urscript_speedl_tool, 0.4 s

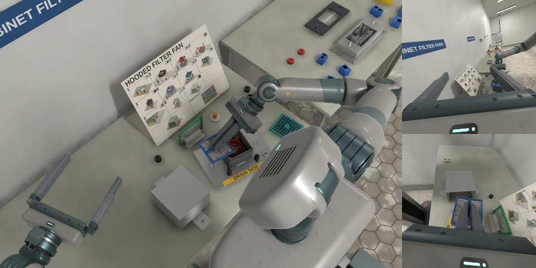R 46 1099 642, -61 70 -37, -52 0 86, 8. L -266 794 390, 38 7 92, 92 9 -39, 128. Camera 1273, -1 85 53, 100 1 0

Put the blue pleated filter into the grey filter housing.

speedl(in_tool([-0.192, 0.026, -0.014, -0.07, 0.01, 0.05]), a=5) # right
rq_move(255) # right
speedl(in_tool([0.000, 0.000, 0.001, 0.00, 0.00, 0.00]), a=5) # left
rq_move(0) # left
